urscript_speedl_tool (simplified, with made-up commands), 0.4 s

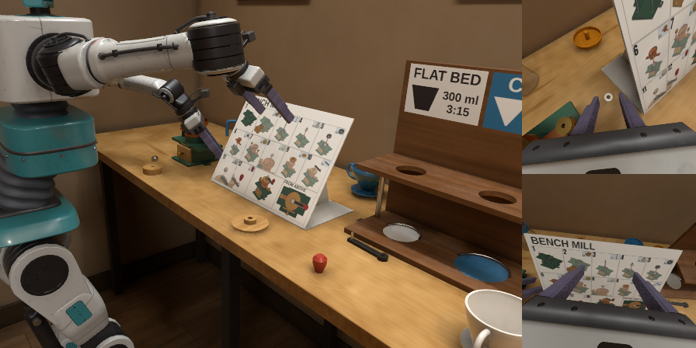R 42 238 1134, 57 71 42, 60 0 -80, 114. L -123 430 1351, 58 81 7, 13 -1 -99, 46. Base. Camera 492, 1 34 94, 100 -3 0

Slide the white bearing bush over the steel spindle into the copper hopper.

right: speedl(in_tool([0.000, 0.000, 0.000, 0.00, 0.00, 0.00]), a=5)
right: rq_move(27)
left: speedl(in_tool([-0.003, 0.000, 0.018, 0.01, 0.01, 0.00]), a=5)
left: rq_move(163)
set_base([0.000, 0.000, 0.000])
